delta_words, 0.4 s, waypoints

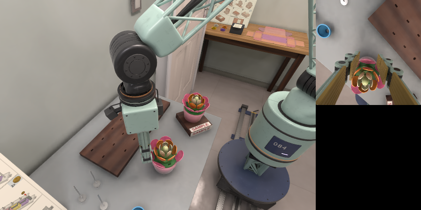R -29 511 324, 6 100 -1, -19 2 98, 49. Camera 636, 2 68 73, 100 -3 0

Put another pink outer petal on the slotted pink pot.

R left 5 up 24 away 33 cw 5 open 3
